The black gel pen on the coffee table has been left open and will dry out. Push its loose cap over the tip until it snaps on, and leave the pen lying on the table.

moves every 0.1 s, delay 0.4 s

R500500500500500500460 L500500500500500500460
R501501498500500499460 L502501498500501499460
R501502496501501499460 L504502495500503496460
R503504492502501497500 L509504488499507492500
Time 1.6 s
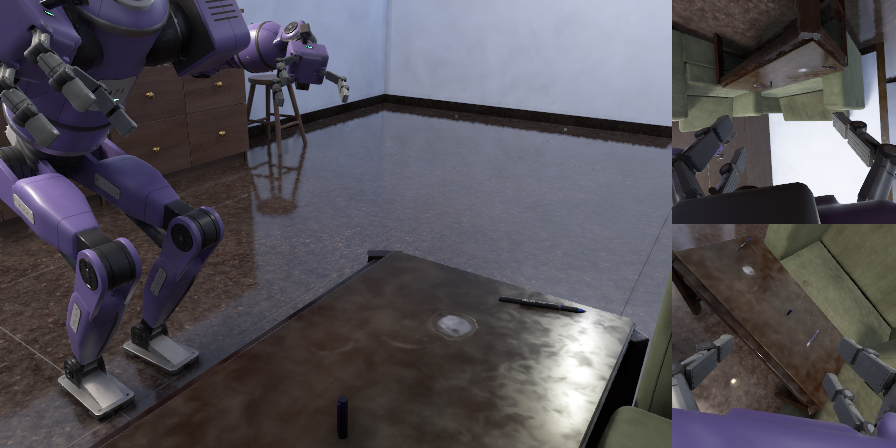C523 R432534406565571474492472404128e311513407 L488549551518541411596514526128e405539647

R505506486503502495460 L514506482498511488460
R508510480505502493460 L521509475498516483460
R510512476506502491460 L526511468498520478460
R512514473505501491460 L529512464497522475460
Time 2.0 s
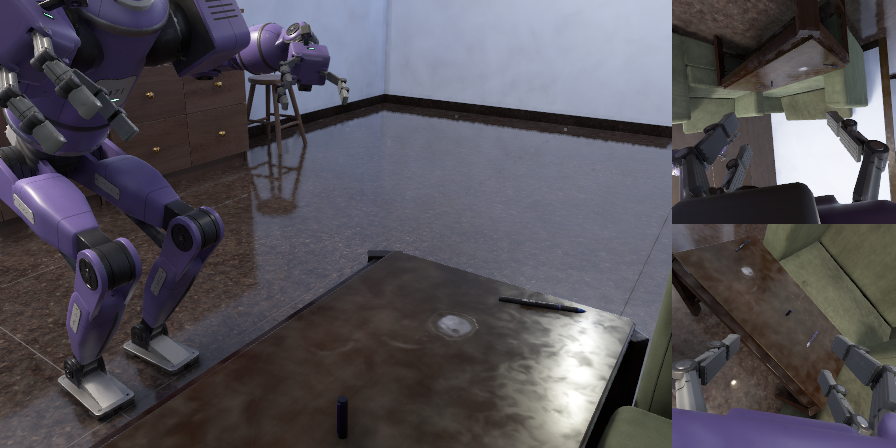C523 R432535404567570474491473404099e311514408 L490549548515540409598508520098e410542647

R514515472504500491460 L529513463497523474460
R516516472504499491500 L529513462497523474464
R517517473503497491500e505502497 L530513462497523474500
R518518474501494492500e508497494 L531514462498523474500e564513462
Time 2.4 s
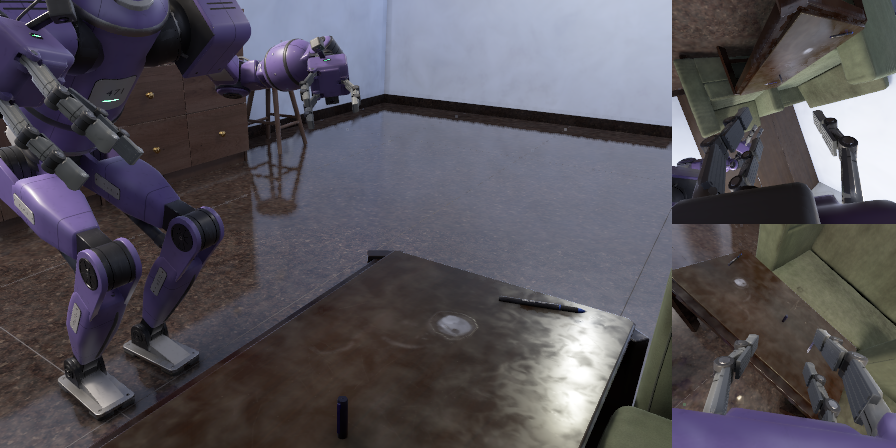C523 R437541393575563478486483402046e308519410 L502555533497532405595473488062e435556642

R520519476499492493500 L532514461499522474500e563506458
R522520478497491494500 L532514460500522474500e561498457
R523519480496489495500 L532514460502521475500e558491455
R523519481494487497500 L532515460504519477500e553488453
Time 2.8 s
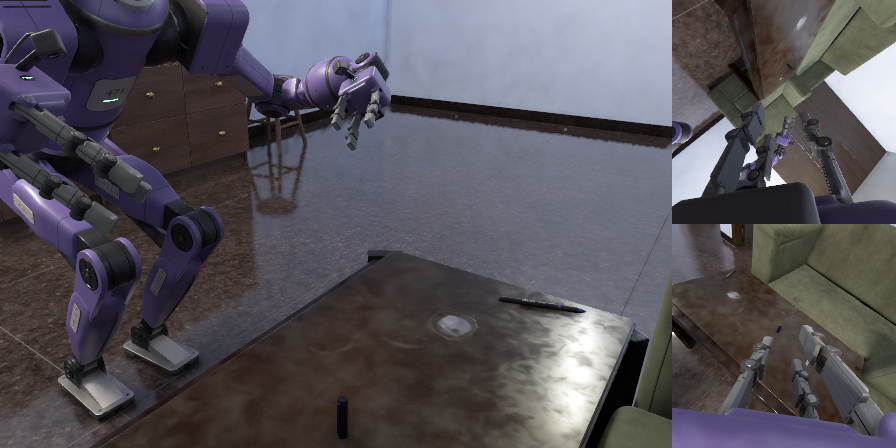C523 R445549381583554486491488401035e310519408 L515561516476533409568439460035e464564627

R524519483492486498500 L531514460505517478500
R525519487490484499500e529520486 L531514460507515480500
R525519489489482500500e533521486 L531513459509512481500
R525519490488482500500e536529488 L531513458511510482500
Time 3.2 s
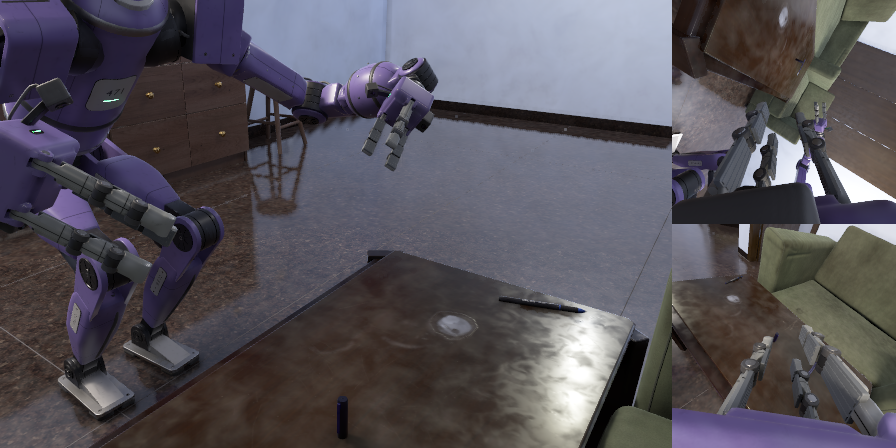C523 R454557373587548496504483402035e320519402 L527566501463545418532423444035e489562606

R527519490488481500500e540537491 L531514457514507483500
R528520492488481500500 L531514456516505484500
R527520493489482500500 L532514456518503485500
R525519495489483500500 L532513455518501485500
